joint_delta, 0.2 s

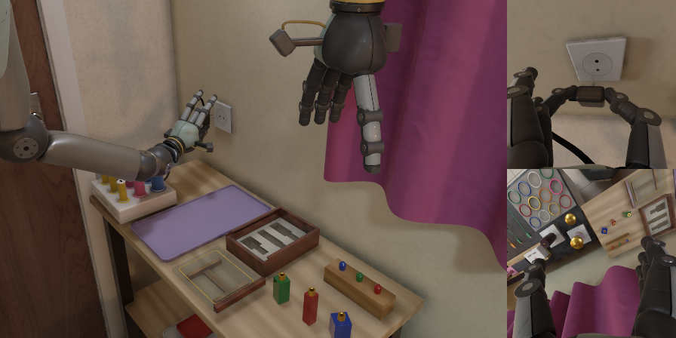R joints 120 22 -118 101 -69 25 76, 530 -110 452, 0 0 -100, 0 100 0, 126, tips 0 -75 145, 23 74 147, 0 74 147, -23 74 147. L joints -7 5 24 69 28 27 9, 471 624 194, 66 73 14, -4 21 -98, 33, tips 0 25 144, 23 -79 145, 0 -25 146, -23 -79 145. Torso joints 925. Base. Camera 283 -573 673, 24 85 -47, 96 -27 0

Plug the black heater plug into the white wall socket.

R500500500500500500500500i500500500m500500500r500500500 L525487506483518505493485t500460478i500500500m500555461r500500500 B500500500
